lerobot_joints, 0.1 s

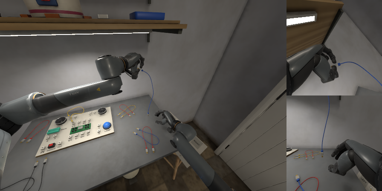R joints 1 29 -26 113 17 -25 48, 589 -99 947, 38 63 -68, 90 -7 44, 29, tips 17 24 123, 26 69 125, 6 70 125, -13 40 66. L joints 71 63 -57 118 24 -48 70, 648 20 1284, 61 -28 -74, -67 32 -67, 1, tips 17 -33 108, 25 -55 109, 6 -45 65, -13 -42 58. Torso joints 703. Base. Head 0 36. Camera 138 0 1473, 81 0 -59, 0 -100 0
{"right_j1.pos": 0.9, "right_j2.pos": 28.8, "right_j3.pos": -25.9, "right_j4.pos": 112.6, "right_j5.pos": 16.6, "right_j6.pos": -25.4, "right_j7.pos": 47.9, "right_grip.pos": 30, "right_thumb_x.pos": 16.8, "right_thumb_y.pos": 23.9, "right_thumb_z.pos": 123.3, "right_index_x.pos": 25.6, "right_index_y.pos": 69.4, "right_index_z.pos": 124.6, "right_middle_x.pos": 5.6, "right_middle_y.pos": 69.7, "right_middle_z.pos": 124.8, "right_ring_x.pos": -13.1, "right_ring_y.pos": 40.0, "right_ring_z.pos": 66.5, "left_j1.pos": 70.7, "left_j2.pos": 62.6, "left_j3.pos": -57.2, "left_j4.pos": 118.1, "left_j5.pos": 23.9, "left_j6.pos": -47.7, "left_j7.pos": 69.8, "left_grip.pos": 1, "left_thumb_x.pos": 17.0, "left_thumb_y.pos": -32.8, "left_thumb_z.pos": 107.7, "left_index_x.pos": 24.7, "left_index_y.pos": -55.0, "left_index_z.pos": 109.0, "left_middle_x.pos": 5.6, "left_middle_y.pos": -44.8, "left_middle_z.pos": 64.6, "left_ring_x.pos": -13.5, "left_ring_y.pos": -42.3, "left_ring_z.pos": 57.6, "t1.pos": 702.7, "forward.pos": 0.0, "left.pos": 0.0, "turn_left.pos": 0.0, "pan.pos": 0.1, "tilt.pos": 36.0}

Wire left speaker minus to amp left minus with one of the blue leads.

{"right_j1.pos": 1.2, "right_j2.pos": 28.5, "right_j3.pos": -25.8, "right_j4.pos": 112.6, "right_j5.pos": 16.3, "right_j6.pos": -26.4, "right_j7.pos": 48.2, "right_grip.pos": 30, "right_thumb_x.pos": 16.8, "right_thumb_y.pos": 23.8, "right_thumb_z.pos": 123.3, "right_index_x.pos": 25.3, "right_index_y.pos": 69.8, "right_index_z.pos": 124.6, "right_middle_x.pos": 5.6, "right_middle_y.pos": 69.7, "right_middle_z.pos": 124.8, "right_ring_x.pos": -13.3, "right_ring_y.pos": 40.2, "right_ring_z.pos": 65.9, "left_j1.pos": 70.7, "left_j2.pos": 62.6, "left_j3.pos": -57.2, "left_j4.pos": 118.1, "left_j5.pos": 23.9, "left_j6.pos": -47.7, "left_j7.pos": 69.8, "left_grip.pos": 0, "left_thumb_x.pos": 18.3, "left_thumb_y.pos": -37.1, "left_thumb_z.pos": 105.5, "left_index_x.pos": 24.7, "left_index_y.pos": -51.1, "left_index_z.pos": 106.8, "left_middle_x.pos": 5.6, "left_middle_y.pos": -44.8, "left_middle_z.pos": 64.5, "left_ring_x.pos": -13.4, "left_ring_y.pos": -42.4, "left_ring_z.pos": 57.5, "t1.pos": 702.7, "forward.pos": 0.0, "left.pos": 0.0, "turn_left.pos": 0.0, "pan.pos": 0.1, "tilt.pos": 36.1}
